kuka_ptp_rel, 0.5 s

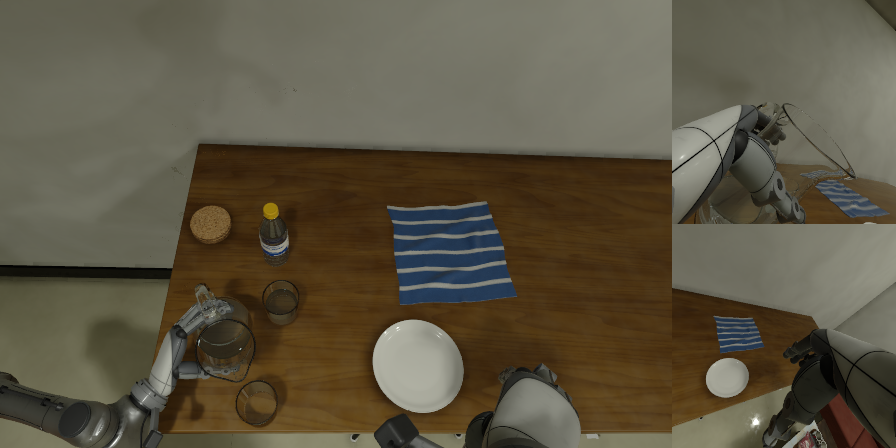R joints 98 68 -62 98 -98 87 -128, 617 -187 497, 0 0 -100, 100 0 0, 104, tips 9 -10 133, 25 112 135, 7 113 135, -11 113 131. L joints 0 40 -42 139 121 68 -56, 519 178 175, 89 -33 -30, -45 -69 -57, 97, tips 9 11 132, 23 -101 135, 6 -102 136, -11 -106 132. Torso joints 924. Camera 450 -99 977, 41 33 -85, 70 -71 6

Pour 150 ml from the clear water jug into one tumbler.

L: PTP_REL {A1 0.89, A2 0.86, A3 -5.69, A4 -3.97, A5 -12.58, A6 -1.90, A7 -9.47}
L: GRIP(81.7)
L: SET_thumb({thumb_x -1.8, thumb_y 0.0, thumb_z 0.0})
